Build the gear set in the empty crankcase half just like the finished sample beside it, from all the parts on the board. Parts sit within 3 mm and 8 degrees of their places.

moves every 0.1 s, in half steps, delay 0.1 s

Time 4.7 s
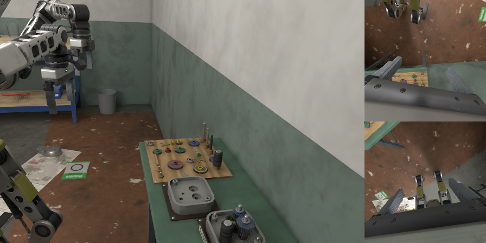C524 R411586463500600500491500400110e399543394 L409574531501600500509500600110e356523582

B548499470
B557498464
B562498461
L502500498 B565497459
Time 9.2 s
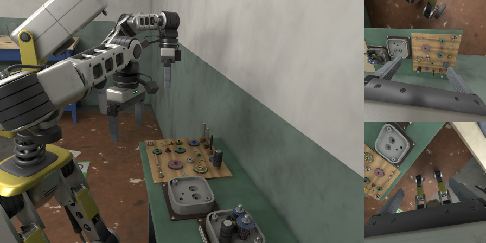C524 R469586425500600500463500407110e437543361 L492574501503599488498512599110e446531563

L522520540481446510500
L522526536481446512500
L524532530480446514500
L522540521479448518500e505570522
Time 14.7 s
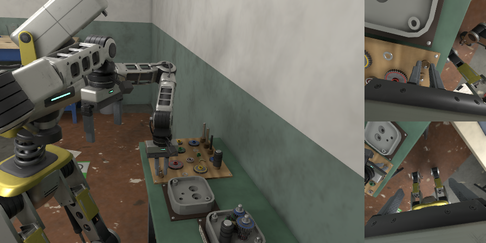C524 R454586423500600500463500407110e432542355 L490652474500600500403500478020e487574542

hold
L500500500500500500480
hold
hold
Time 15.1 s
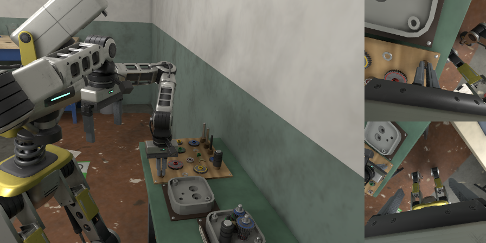C524 R454586423500600500463500407110e432542355 L490652474500600500403500478007e487574542

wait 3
L500482500
L500464498
L506458491
L517460481
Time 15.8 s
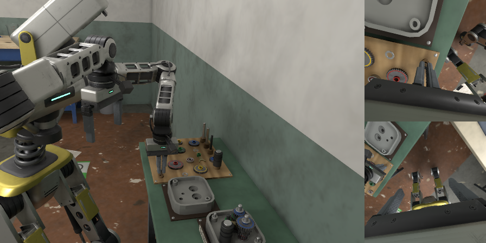C524 R454586423500600500463500407110e432542355 L490650474500600500403500478006e487573543

R500500500 L532466460
L542470444
L545480439
L544490443e523494444
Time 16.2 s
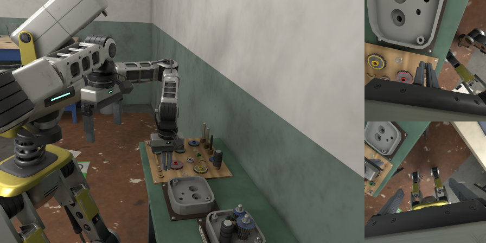C524 R454586423500600500463500407110e432542355 L496641466500600500403500478006e490570536

L535506457e516498457
L523514472e509502471
L509512488
L503504497
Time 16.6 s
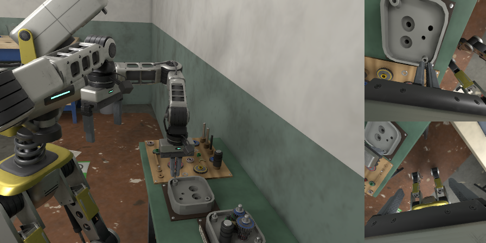C524 R454586423500600500463500407110e432541355 L503641456500600500403500477006e494570526

hold
L500500500
L500500500
L500506500
L498512500
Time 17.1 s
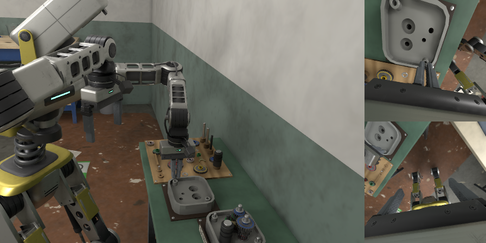C524 R454586423500600500463500407110e432541355 L503642456500600500403500477006e494570525

L498516500
L500514500
hold
hold
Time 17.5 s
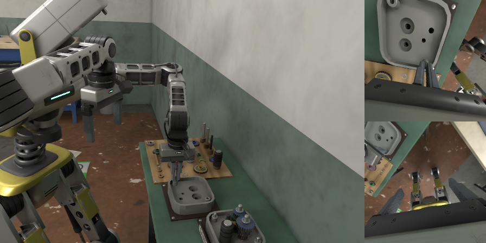C524 R454586423500600500463500407110e432541355 L503644456500600500403500477006e494571525

hold
L500510500
L500514500500500500510
L500514500500500500509
hold
